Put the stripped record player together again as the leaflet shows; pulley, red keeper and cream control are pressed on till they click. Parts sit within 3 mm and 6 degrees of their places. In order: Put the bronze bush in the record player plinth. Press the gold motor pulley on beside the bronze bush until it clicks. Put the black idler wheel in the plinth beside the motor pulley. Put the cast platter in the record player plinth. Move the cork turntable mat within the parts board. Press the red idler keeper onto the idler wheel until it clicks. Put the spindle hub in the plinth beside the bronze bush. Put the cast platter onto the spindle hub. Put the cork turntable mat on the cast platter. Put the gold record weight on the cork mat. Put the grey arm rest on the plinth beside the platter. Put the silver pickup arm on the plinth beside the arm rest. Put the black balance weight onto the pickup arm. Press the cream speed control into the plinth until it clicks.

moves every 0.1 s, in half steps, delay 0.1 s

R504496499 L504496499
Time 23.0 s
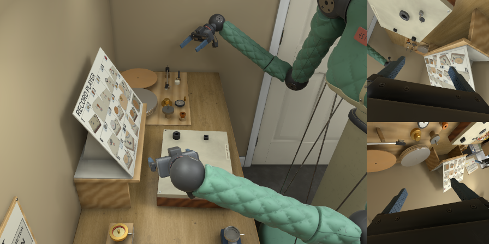C539 R512681619434538435562478424110e653711606 L496682428476553581405505469110e630686368

R504490499 L504490499
R504476499e492482502 L502478498e491478504
R502460500e492464502 L502462498e491462504
R502454500e492456502 L504452499e493454506
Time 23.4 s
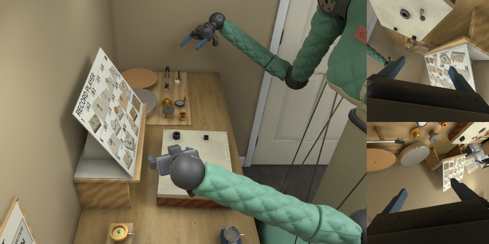C539 R512678619434538435562478424110e653710606 L496679428476553581405505469110e630685368

R504460499e494460499 L506460499e493458506
R504468499e494468499 L504470499e493466506
hold
hold
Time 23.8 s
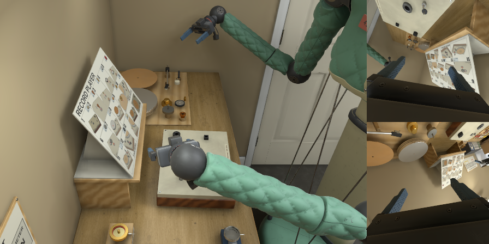C539 R512671619434538435562478424110e654701606 L496672428476553581405505469110e630676368

hold
hold
hold
R514492489503494505500 L514476497505504505500
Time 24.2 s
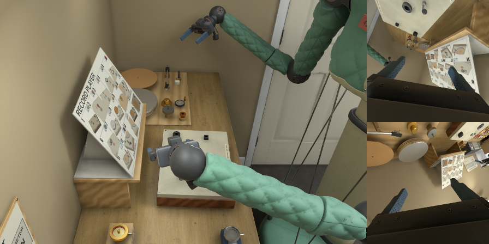C539 R512671619434538435562478424110e653701606 L496672428476553581405505469110e630676368

R524488478504488509500 L528456496508510510500
R534484468507484515500 L543436493512514518500
R541482461508480519500 L555422488517518523500
R547480453511474522500 L570412481521520530500
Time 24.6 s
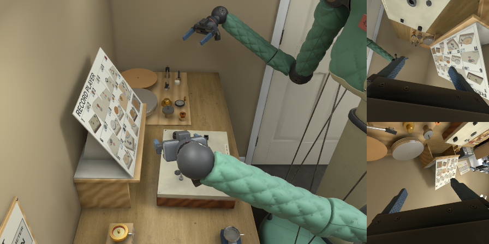C539 R518669612438534430572489431110e658702604 L504660427479543588402496478110e635678366

R551480450514472526500 L580410474520522535500
R551478450514472528500 L587414467519522539500
R549480453514474528500e511506483 L590424462519520539500
R547482451514474528500e510508479 L598434460517518541500
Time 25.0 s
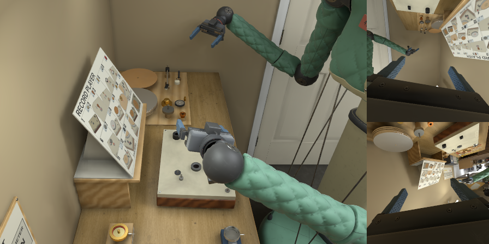C539 R527665603446531422583508445110e662702603 L520644421483527595404474490110e642681364

R543484452514474528500 L601442458514516544500
R539486455515476530500 L605452455512514545500
R539486455515478530500 L607462456510512545500
R537488455517478529500 L611472455508510547500e570532513
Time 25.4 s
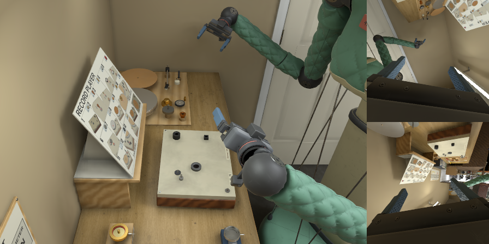C539 R537662592455530416587536466110e667703598 L544631411487512598419441496110e661688363

R533490454519478529500 L616478459506508548500e574534519
R529492453519478529500 L617488462504506548500e580532521
R525494454518480529500 L614496467502504549500e583530523
R519496455520480528500 L611506474498500547500e586530530
